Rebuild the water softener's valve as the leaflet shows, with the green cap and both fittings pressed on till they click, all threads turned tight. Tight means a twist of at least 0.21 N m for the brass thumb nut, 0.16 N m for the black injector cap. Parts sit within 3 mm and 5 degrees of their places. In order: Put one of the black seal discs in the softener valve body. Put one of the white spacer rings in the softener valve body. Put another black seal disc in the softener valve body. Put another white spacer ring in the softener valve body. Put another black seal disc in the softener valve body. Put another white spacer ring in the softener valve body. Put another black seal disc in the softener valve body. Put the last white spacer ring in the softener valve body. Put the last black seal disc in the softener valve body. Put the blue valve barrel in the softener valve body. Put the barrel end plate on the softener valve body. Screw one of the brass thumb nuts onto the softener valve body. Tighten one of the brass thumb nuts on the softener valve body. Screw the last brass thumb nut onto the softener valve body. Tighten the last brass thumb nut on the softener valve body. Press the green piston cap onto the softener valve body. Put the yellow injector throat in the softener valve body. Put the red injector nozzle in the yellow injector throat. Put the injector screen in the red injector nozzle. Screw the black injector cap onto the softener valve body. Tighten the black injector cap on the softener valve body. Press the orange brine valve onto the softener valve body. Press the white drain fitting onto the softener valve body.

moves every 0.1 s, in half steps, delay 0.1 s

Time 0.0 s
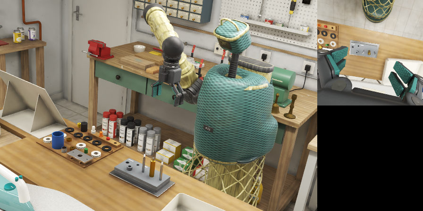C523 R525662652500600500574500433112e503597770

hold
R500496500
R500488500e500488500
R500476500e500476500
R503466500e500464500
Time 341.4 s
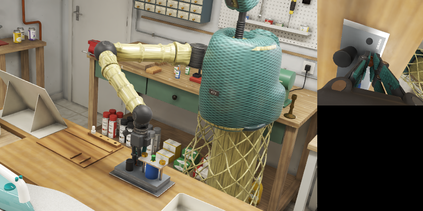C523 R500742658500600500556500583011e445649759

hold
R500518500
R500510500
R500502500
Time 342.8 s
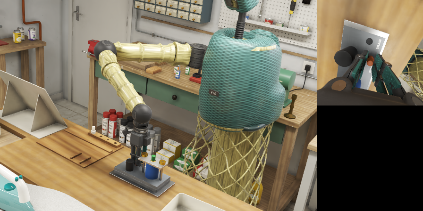C523 R500741658500600500556500583022e445648760

R502434501e500474507
R502412501e499454514
R494404508e499452522
R479410524e493458542
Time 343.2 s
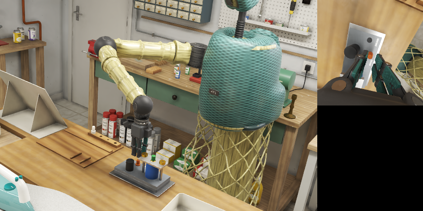C523 R500731658500600500556500583022e445641762

R462432547e487468563
R444464571e482486587
R435486583e481498601
R432496587e484504608
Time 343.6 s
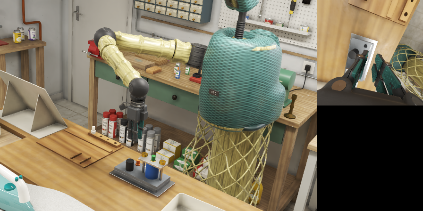C523 R492713668500600499556501583022e442635776

R432498587e488508609
R432500587e494508604
R433500585e499508604
R433500585502500501500e503512602
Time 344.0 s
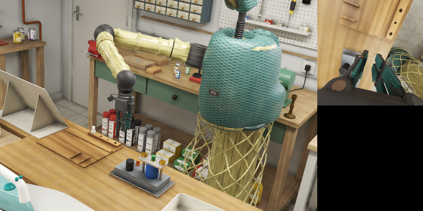C523 R479713685500600499556501583022e439636800

R432498587e507514603
R431500588e512518604
R432502587e516516598
R433504585e520514593
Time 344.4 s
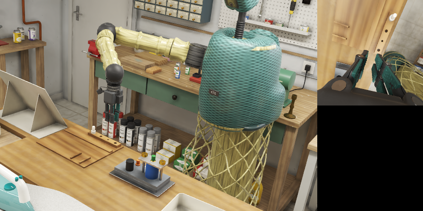C523 R461713706500600499556501583022e441639824

R435510583e522520587
R435518583e525522586
R438532579502498501500e525524574
R448546566e521524558
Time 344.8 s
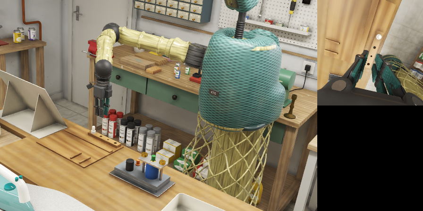C523 R446715725500600499556500583022e446643845

R462556547e514522538
R478560529e507516520
R492554514e500514503
R498542503
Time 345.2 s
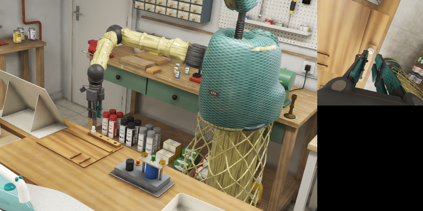C523 R438725735500600500555500583022e449648854

R500526500
hold
R503500500
hold
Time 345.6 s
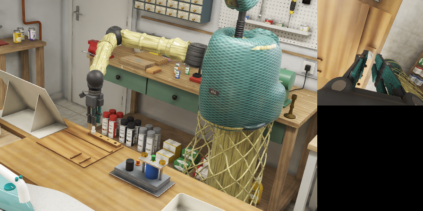C523 R437733737500600500555500583022e449650854

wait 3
R501498498
hold
R501498498
hold
hold
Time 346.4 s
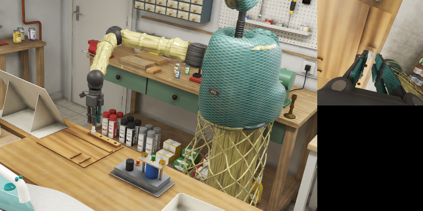C523 R437733736500600500555500583022e448650853

R501518498
R500536497
R500542500
R500538500
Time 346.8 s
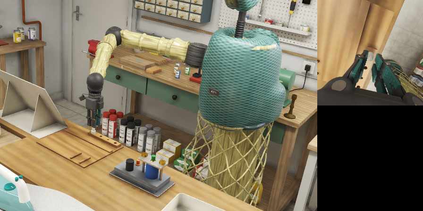C523 R437738736500600500555500583022e448650852

R503528500
R503518500
R501510498
hold
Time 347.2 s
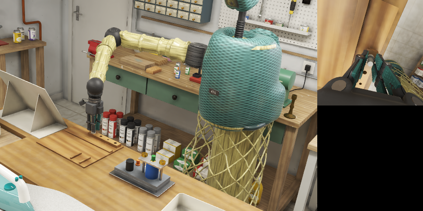C523 R437744736500600500555500583022e447651851

hold
R502498501500500500478
hold
hold
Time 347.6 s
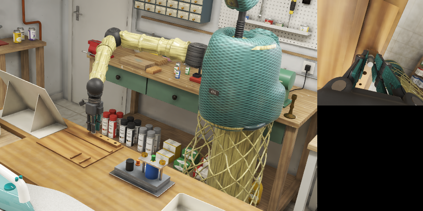C523 R437744736500600500555500583017e447651851

R501500498
R501498498
R501488498
R501476498
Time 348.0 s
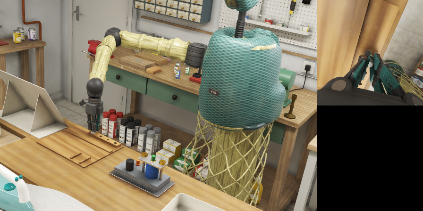C523 R437744736500600500555500583011e447651851

R501468498
R501464498
R501464498e504500511
R500466500
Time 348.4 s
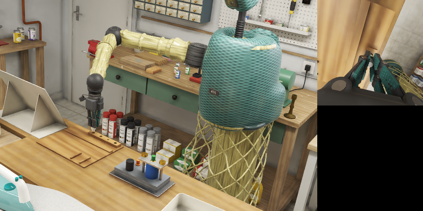C523 R437737736500600500555500583011e448650852

R502478501
hold
hold
hold
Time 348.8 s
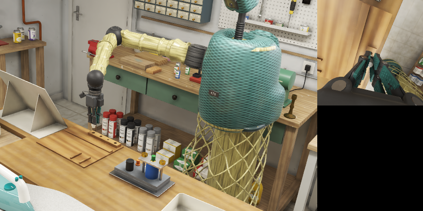C523 R437734736500600500555500583010e448650853

R500476500
R501448498
R505422494
R512408484
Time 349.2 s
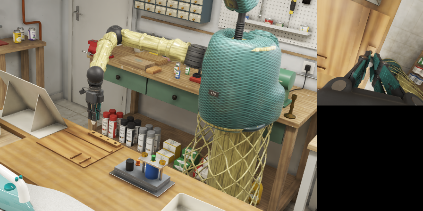C523 R437728736500600500555500583010e449649854

R525412464
R539426442e481474448
R551450423e475472426
R559472412e474472412
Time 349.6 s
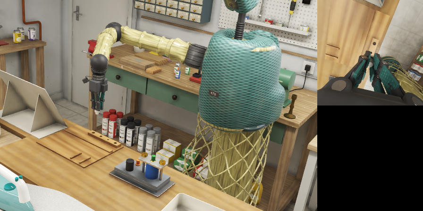C523 R443709727500600500555500583010e447643849

R560486410e476474406
R562494409e478478406
R562498409e482480404
R563500410e486484399
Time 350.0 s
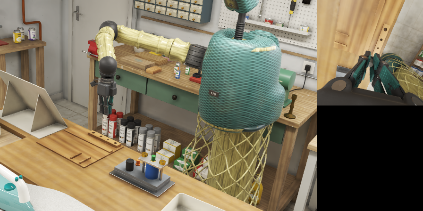C523 R456706707500600501555500583010e442637829

R563500410e490482400
R560500410498502499500e496484396
R560500410e500486397
R562502409e504490395
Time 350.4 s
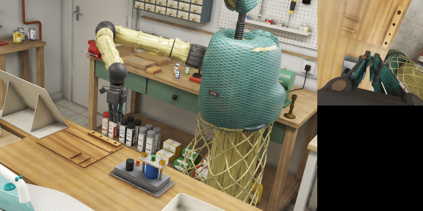C523 R470706688500600501556499583010e440633806

R560504410e508492396
R560504415e512494401
R553510423e514500408
R544520435e513504427
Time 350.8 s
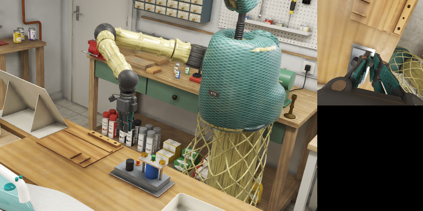C523 R483707669500600501556499583010e442631782

R526540462e507516455
R510560487e499530482
R500570500e496536492
R498570503e495536496
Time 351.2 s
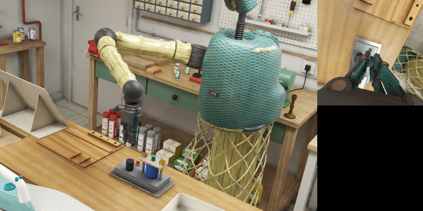C523 R488715661500600501556499583010e444634771

R500566500499500502500e498530493
R502560501e499528492
R502546501e499520494
R500534503e498516499
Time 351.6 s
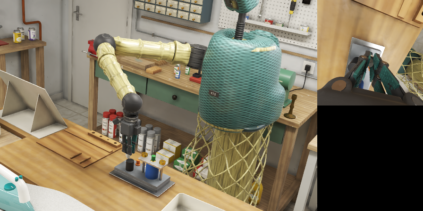C523 R488731662500600500556500583010e443641769

R500518500
hold
hold
hold
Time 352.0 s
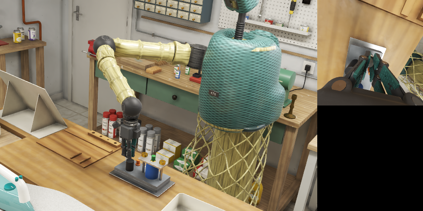C523 R488735662500600500556500583010e443644768

hold
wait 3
R500504500
R500510500
R500514500
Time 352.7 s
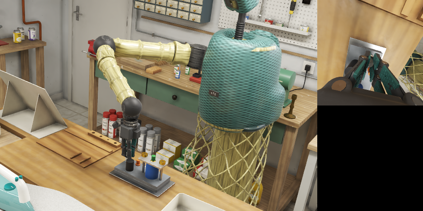C523 R488735662500600500556500583010e443644768

R500516500
hold
hold
hold
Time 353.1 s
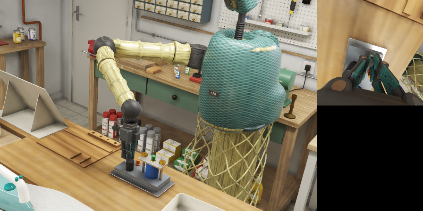C523 R487738662500600500556500583010e443645768

hold
R500508500
R500518500
R500520500e500518497
R500518500
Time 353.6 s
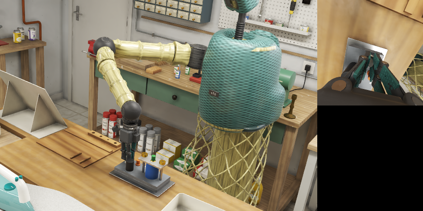C523 R488740662500600500556500583010e443645767

R500524500
R500528500
R500530500
hold
hold
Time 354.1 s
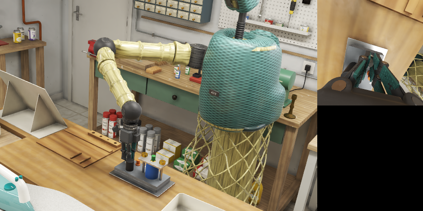C523 R488740662500600500556501583010e443646767

R500520500
R500512500
R500502500
R500496500
R500494500
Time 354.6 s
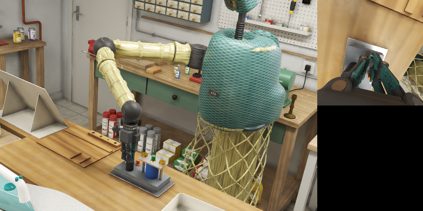C523 R488740662500600500556500583010e443646767

hold
hold
R500494500500500500511
hold
hold
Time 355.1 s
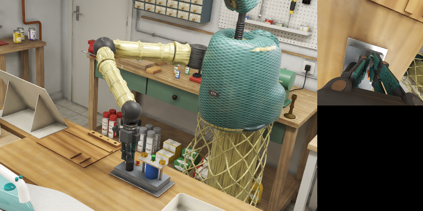C523 R488740662500600500556500583010e443645768

hold
R501490498
R500470500e500494503
R500446500e499480512
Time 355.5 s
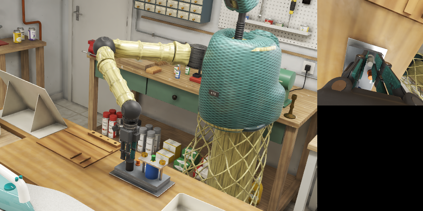C523 R487738662500600500556500583021e443645768

R502430501e500466513
R501416498e503458510
R501410498e504460508
R500412500e503460512
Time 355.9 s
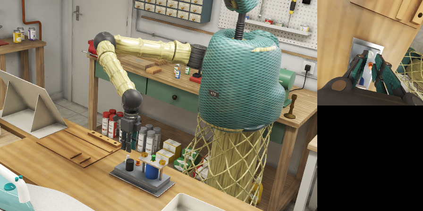C523 R487724662500600499556501583021e443638770

R502422501e505464506
R501432498e505470504
R501444498
R500456500
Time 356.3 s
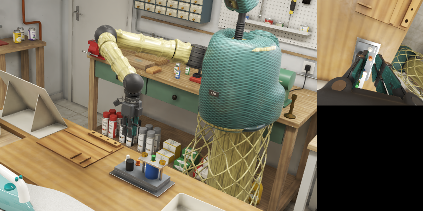C523 R488706662500600499556501583021e444630773

R500466500
R501478498
R501492498
hold
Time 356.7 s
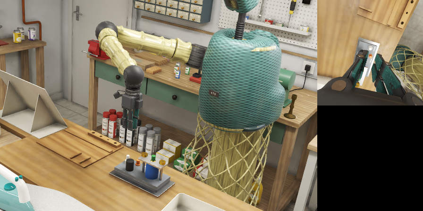C523 R488698662500600499556501583021e445626773

R500500500
hold
hold
hold
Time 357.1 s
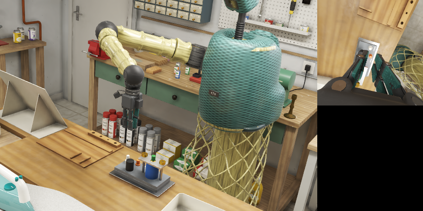C523 R487698662500600500556500583021e445626773

hold
hold
hold
hold
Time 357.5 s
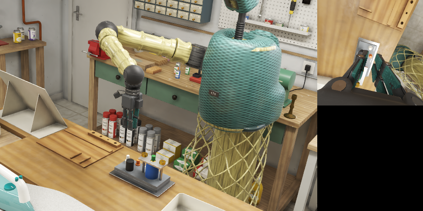C523 R487698662500600500556500583021e445626773

done
